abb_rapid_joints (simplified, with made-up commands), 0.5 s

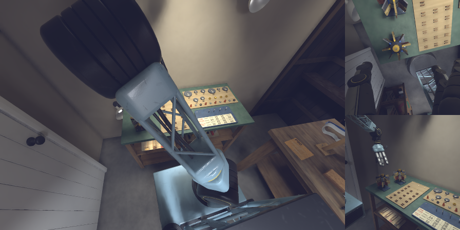R joints -60 29 -44 106 21 56 119, 613 262 308, -2 -5 -100, -37 -93 5, 152, tips 0 -93 176, 30 125 157, 0 90 178, -30 123 158. Torso joints 559. Camera 13 184 904, 60 -16 -79, -26 -96 0
MoveAbsJ [-59.7,29.4,-43.5,105.5,21.2,56.3,119.1], v10, fine, tool0;
g_MoveTo 152.3;
Set_thumb [0.0,-92.6,176.0];
Set_index [30.3,124.9,156.8];
Set_middle [0.0,90.3,178.3];
Set_ring [-30.3,123.2,158.2];
Set_torso [559.3];

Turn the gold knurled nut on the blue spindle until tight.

Stop;
